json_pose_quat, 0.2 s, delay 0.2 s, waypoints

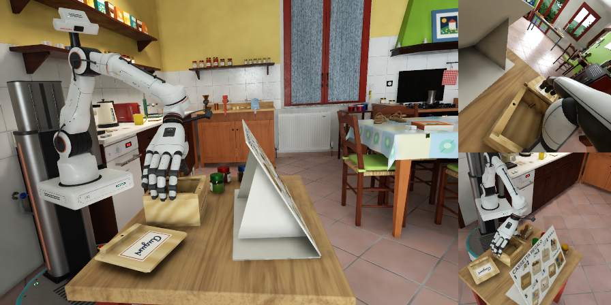R 687 -35 850, -2 0 -100, 48 -87 -1, 136, tips 21 -43 155, 30 176 156, 5 177 157, -18 177 152, -42 173 124. Base. Camera 1223 -592 1122, -52 82 -23, 85 52 -6
{"arm": {"position": [0.687, -0.035, 0.850], "rotation": [0.001, -0.968, -0.250, 0.008], "gripper": 0.136, "thumb": [0.021, -0.043, 0.155], "index": [0.030, 0.176, 0.156], "middle": [0.005, 0.177, 0.157], "ring": [-0.018, 0.177, 0.152], "little": [-0.042, 0.173, 0.124]}, "base": [0.000, 0.000, 0.000]}

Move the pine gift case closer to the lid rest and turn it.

{"arm": {"position": [0.687, -0.036, 0.842], "rotation": [-0.001, -0.968, -0.251, 0.003], "little": [-0.041, 0.173, 0.125]}}
